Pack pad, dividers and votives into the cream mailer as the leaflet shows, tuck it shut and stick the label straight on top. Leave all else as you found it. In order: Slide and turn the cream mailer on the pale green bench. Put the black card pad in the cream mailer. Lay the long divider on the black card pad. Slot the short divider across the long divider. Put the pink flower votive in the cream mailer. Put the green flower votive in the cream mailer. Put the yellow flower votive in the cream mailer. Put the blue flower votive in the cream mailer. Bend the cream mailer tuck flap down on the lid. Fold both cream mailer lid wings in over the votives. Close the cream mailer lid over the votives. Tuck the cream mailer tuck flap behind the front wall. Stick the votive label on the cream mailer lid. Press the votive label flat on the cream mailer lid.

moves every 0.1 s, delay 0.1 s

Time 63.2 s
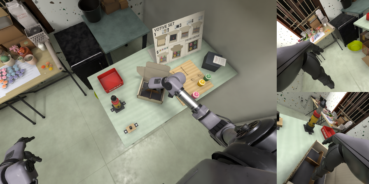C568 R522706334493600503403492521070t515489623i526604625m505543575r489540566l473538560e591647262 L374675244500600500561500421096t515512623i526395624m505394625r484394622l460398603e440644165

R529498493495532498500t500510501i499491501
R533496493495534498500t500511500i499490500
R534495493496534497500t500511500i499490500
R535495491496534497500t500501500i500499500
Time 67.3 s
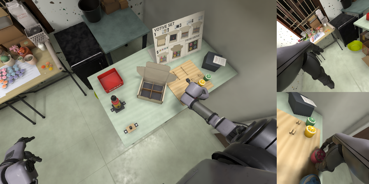C568 R603721332501600500598499521029t515516625i523575626m505544575r489540566l473538560e605641255 L374675244500600500561500421096t515512623i526395624m505394625r484394622l460398603e440644165

Rt500499500i499495499m500500499
Rt501505499i499487498m500500497r500500498l500500498
Rt502512497i499482495r500500497
Rt502517497i499484496m500500497r500500497l500500497
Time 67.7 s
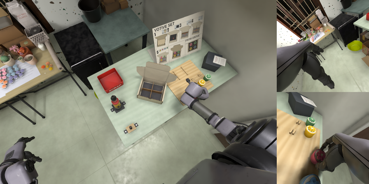C568 R603721332501600500598499521028t514515625i523572626m505544573r489540565l473538558e605641255 L374675244500600500561500421096t515512623i526395624m505394625r484394622l460398603e440644165

R500497500t502520496i498483495m500500497r500500497
R500483500i499484496m500500497r500500497l500500498
R501467500m500500497r500500497l500500498
R501460501t504518497i499483496m500500497r500500497l500500498
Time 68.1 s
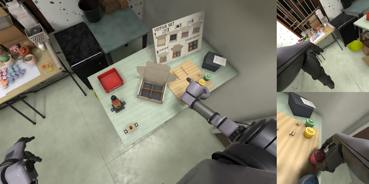C568 R603718332501600500598499521027t513516624i523571625m505544569r489540562l473538556e607640255 L374675244500600500561500421096t515512623i526395624m505394625r484394622l460398603e440644165

R500462501
R499476500t504519497m500500497r500501497l500501498
R500489500
hold
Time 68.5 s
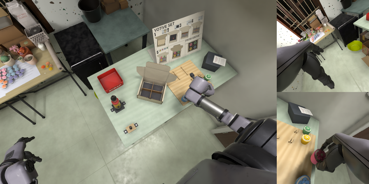C568 R603703332501600500598499521026t514516624i523572626m505544565r488541558l473539553e616633257 L374675244500600500561500421096t515512623i526395624m505394625r484394622l460398603e440644165

Rm500501498r500501499l500501498
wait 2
R476498502501495500500
R451496504502490500500
R436496504502488500500
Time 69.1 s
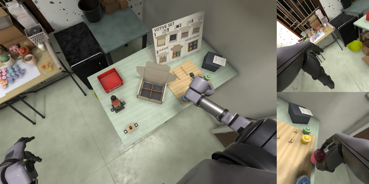C568 R600703332501600500597499523027t514517624i523572626m505545563r488542556l472540551e614635257 L374675244500600500561500421096t515512623i526395624m505394625r484394622l460398603e440644165

R438496505502489499500
R439497506502492499500
R439497505502495500500
R439496505502498500500
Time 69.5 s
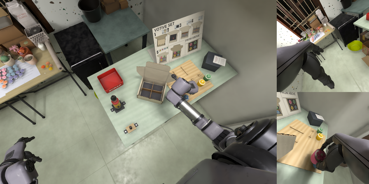C568 R574701334501600503593498538027t514517624i523572626m505545563r488542556l472540551e589649251 L374675244500600500561500421096t515512623i526395624m505394625r484394622l460398603e440644165

R440494506502499499500
R440493508501500498500
R440494510500502499500
R442500515499503500500
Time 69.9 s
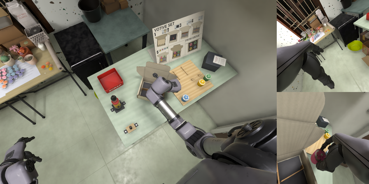C568 R549699337503600505592495539027t514517624i523572626m505545563r488542556l472540551e562653252 L374675244500600500561500421096t515512623i526395624m505394625r484394622l460398603e440644165

R442506518498504501500
R444508517497505502500
R449507513497504503500
R467505508498502503500
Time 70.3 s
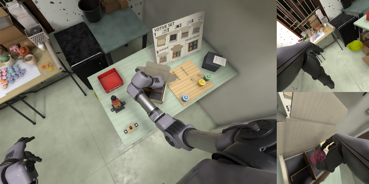C568 R524700343503600502594497534027t514517624i523572626m505545563r488542556l472540551e540648263 L374675244500600500561500421096t515512623i526395624m505394625r484394622l460398603e440644165

R486502503499501502500
R498501501
hold
hold
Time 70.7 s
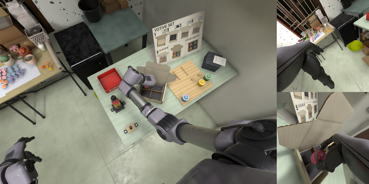C568 R515702345501600500595500532027t514517624i523572626m505545563r488542556l472540551e533645268 L374675244500600500561500421096t515512623i526395624m505394625r484394622l460398603e440644165

hold
R504506508
R505512515
R505517516
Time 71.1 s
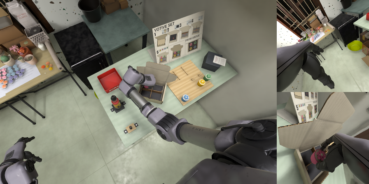C568 R516703346500600500595500532027t514517624i523572626m505545563r488542556l472540551e533645269 L374675244500600500561500421096t515512623i526395624m505394625r484394622l460398603e440644165

R503519512
R502523506
R501523502
R500521500
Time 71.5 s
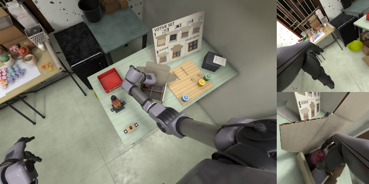C568 R517711351500600500595500532027t514517624i523572626m505545563r488542556l472540551e533643275 L374675244500600500561500421096t515512623i526395624m505394625r484394622l460398603e440644165

R500518500
R500516500
R500513500t503514498i499486497r500501500
R500507500t501505499i500495499
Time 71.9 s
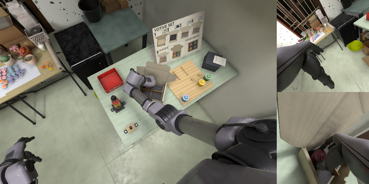C568 R517719351500600500595500532027t514517624i523572626m505545563r488542556l472540551e531641278 L374675244500600500561500421096t515512623i526395624m505394625r484394622l460398603e440644165

Rt500499500i500501500r500499500
Rr500499500
Rt500499500
R500500500i500501500
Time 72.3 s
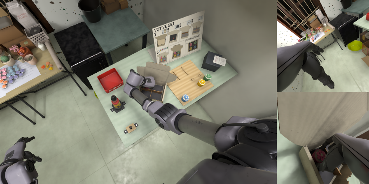C568 R517721351500600500595500532030t514515624i523574626m505545563r488542556l472540551e531641278 L374675244500600500561500421096t515512623i526395624m505394625r484394622l460398603e440644165

Rt500497500i500503500
Rt500496500i500504500
Rt500497500m500500501
Rt500501500i500502500m500499505r500499505l500499504
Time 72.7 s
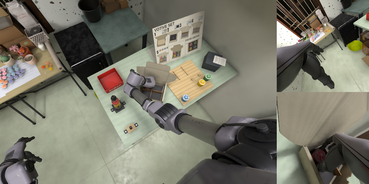C568 R517721351500600500595500532034t514512624i523577626m505545563r488542556l472540551e531641278 L374675244500600500561500421096t515512623i526395624m505394625r484394622l460398603e440644165

Rt500503500m500500506r500498506l501498505
Rt501503500m500500506r500498506l501498506
Rm500500506r500500505l500499504
Rl500500503
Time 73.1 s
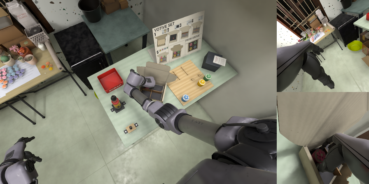C568 R517721351500600500595500532033t514513624i523578626m505544569r489540562l473538556e531641278 L374675244500600500561500421096t515512623i526395624m505394625r484394622l460398603e440644165

hold
Rr500500501
R500498500
R500490500
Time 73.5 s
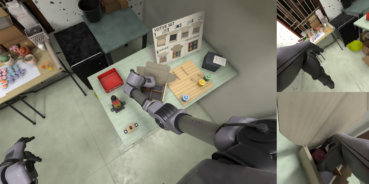C568 R517721351500600500595500532032t515514624i523578626m505544573r489540566l473538559e531641278 L374675244500600500561500421096t515512623i526395624m505394625r484394622l460398603e440644165

R499479499
R497469494
R497466488500502500500t500499500i500502500m500500501
R498468484500507503500t500495500i501505500
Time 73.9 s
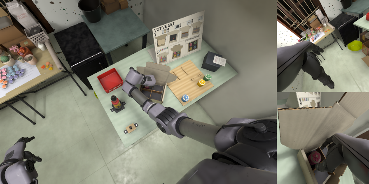C568 R517711350500600500595500532032t515514624i523578626m505544573r489540566l473538559e533643274 L374675244500600500561500421096t515512623i526395624m505394625r484394622l460398603e440644165

R505474483501512505500t500494500i501506500
R525487483501513506500
R546501483501510505500
R558507484501505503500
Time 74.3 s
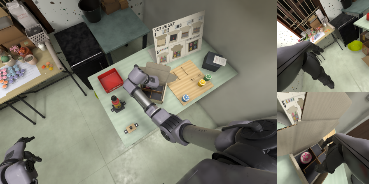C568 R520703344494600502598506519040t515509624i524584626m505544574r489540566l473538559e538647267 L374675244500600500561500421096t515512623i526395624m505394625r484394622l460398603e440644165

R560507487502500502500
R559506490503496501500
R561505492503493500500
R560502495503489499500
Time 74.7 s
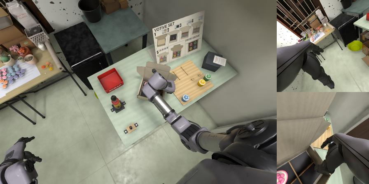C568 R547706338490599506598509519041t515508624i524585626m505544574r489540566l473538559e560652258 L374675244500600500561500421096t515512623i526395624m505394625r484394622l460398603e440644165

R560500498504485498500
R559499502504480497500
R559499506503476496500
R558500512502471496500
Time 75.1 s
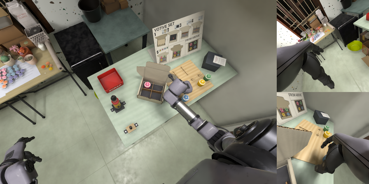C568 R572706338491599508590504542041t515508624i524585626m505544574r489540566l473538559e588649252 L374675244500600500561500421096t515512623i526395624m505394625r484394622l460398603e440644165

R556500517501468495500
R552501523500468495500
R551502528499470495500
R552501532499473496500
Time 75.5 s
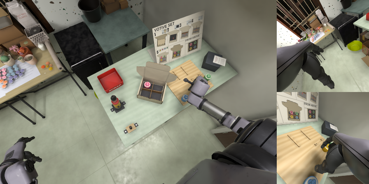C568 R595706346495600505563499578041t515508624i524585626m505544574r489540566l473538559e618633255 L374675244500600500561500421096t515512623i526395624m505394625r484394622l460398603e440644165

R551499532499478497500
R551499533498484498500
R552499533498488498500
R550500531499492498500
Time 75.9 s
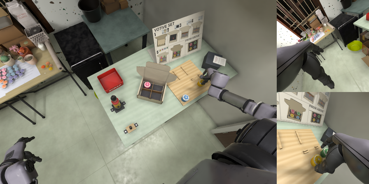C568 R617706359498600501538500593041t515508624i524585626m505544574r489540566l473538559e630617267 L374675244500600500561500421096t515512623i526395624m505394625r484394622l460398603e440644165

R548501528499494498500
R530501517
R513500508
hold
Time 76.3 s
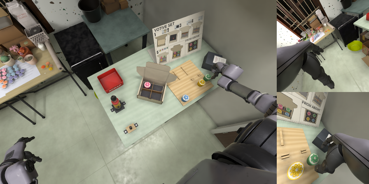C568 R632706368499600500530500595041t515508624i524585626m505544574r489540566l473538559e629615275 L374675244500600500561500421096t515512623i526395624m505394625r484394622l460398603e440644165

hold
R500501500
hold
hold
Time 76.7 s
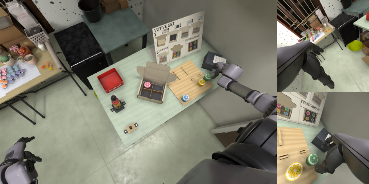C568 R633707369500600500531500595041t515508624i524585626m505544574r489540566l473538559e629615276 L374675244500600500561500421096t515512623i526395624m505394625r484394622l460398603e440644165

R500511500
R499521500500499500500
R497525500
R498523501
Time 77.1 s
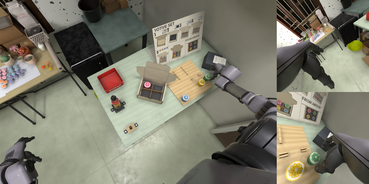C568 R633712369500600500530500595041t515508624i524585626m505544574r489540566l473538559e625620276 L374675244500600500561500421096t515512623i526395624m505394625r484394622l460398603e440644165

R500520501
R500518500
R500511499
hold
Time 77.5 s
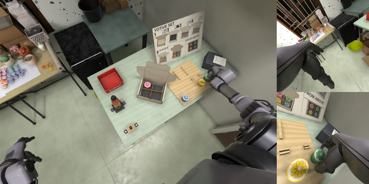C568 R632720369500600500530500595041t515508624i524585626m505544574r489540566l473538559e616628277 L374675244500600500561500421096t515512623i526395624m505394625r484394622l460398603e440644165

hold
Rt500503500i500499500
Rt500507500i500496500
Rt500510500i499493499
Rt500511500i499490499
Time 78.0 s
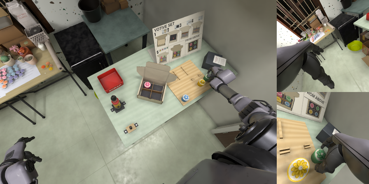C568 R632720369500600500530500595038t515511624i524583626m505544574r489540566l473538559e615628277 L374675244500600500561500421096t515512623i526395624m505394625r484394622l460398603e440644165

Ri499490500
Rt501500500i500497500
Rt501506499i500492499m500500497r500500498l500500498
Rt501513497i499486497r500500497
R500498500t501515497m500500497r500500497l500500497
